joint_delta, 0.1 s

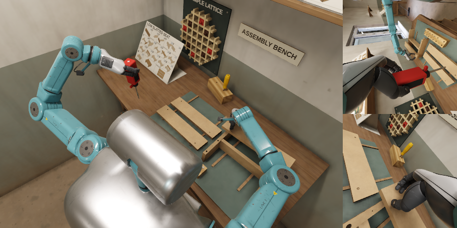R joints 90 14 -85 70 59 -61 41, 635 -26 133, 0 0 -100, 94 34 1, 28, tips 15 25 124, 24 68 125, 6 68 125. L joints 125 96 -65 116 124 -77 -71, 371 377 452, 79 5 -62, -7 100 0, 36, tips 16 -21 124, 23 -72 126, 7 -71 125. Torso joints 313. Base. Camera -44 -172 959, 50 40 -77, 63 -78 0

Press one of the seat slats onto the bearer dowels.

R484498491492488515503500t501501501i500500500m500500500 L499494500495498499501485t504464487i498520494m499518493 T499 B500500500
